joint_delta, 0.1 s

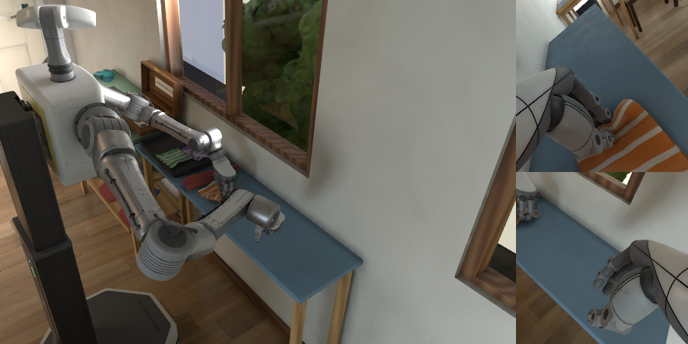R joints -20 75 -3 122 78 -40 7, 436 -455 142, -8 25 -97, 95 31 0, 30, tips 15 27 134, 26 74 136, 7 74 135, -11 43 71. L joints 48 24 -72 90 64 -48 -18, 556 -64 17, 0 1 -100, -7 100 1, 2, tips 16 -34 134, 25 -52 135, 7 -53 135, -11 -45 61. Torso joints 811. Base. Camera -286 -1313 1137, 52 64 -56, 79 -62 3

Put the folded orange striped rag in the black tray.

R501500500500500499500499t500500500i500500500m499501501r500500500 L498502500497504502495498t501490497i499504498m499506497r500499500 B500500500
